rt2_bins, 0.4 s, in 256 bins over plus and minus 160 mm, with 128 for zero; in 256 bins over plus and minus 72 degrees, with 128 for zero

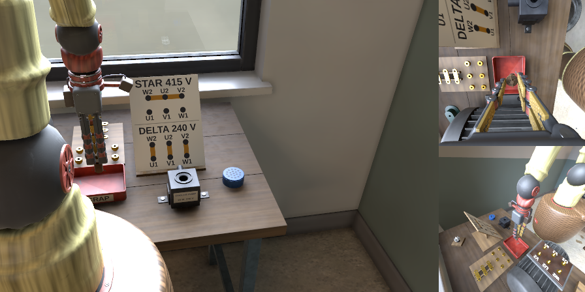R 424 187 121, 0 0 -100, -84 -55 0, 29. Base. Camera -241 -322 718, 77 25 -58, 34 -94 5

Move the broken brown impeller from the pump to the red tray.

0 128 129 120 128 128 128 218 128 128 128
